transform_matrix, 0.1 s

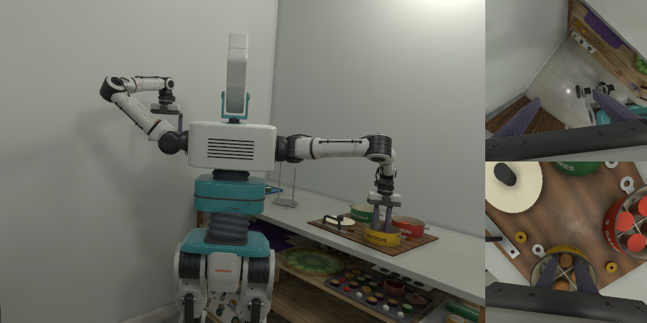R 154 -654 38, 0 0 -100, -11 -99 0, 35. L 331 340 362, 0 0 -100, 0 -100 0, 128. Base. Camera -1321 -74 527, 99 2 -15, 3 -100 6
right matrix: 0.994 -0.106 -0.003 0.154 -0.106 -0.994 0.005 -0.654 -0.003 -0.005 -1.000 0.038; gripper: 0.035
left matrix: 1.000 0.000 0.000 0.331 0.000 -1.000 0.000 0.340 0.000 0.000 -1.000 0.362; gripper: 0.128
base: 0.000 0.000 0.000

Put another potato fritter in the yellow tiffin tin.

right matrix: 0.994 -0.106 -0.002 0.154 -0.106 -0.994 0.004 -0.654 -0.003 -0.003 -1.000 0.038; gripper: 0.044
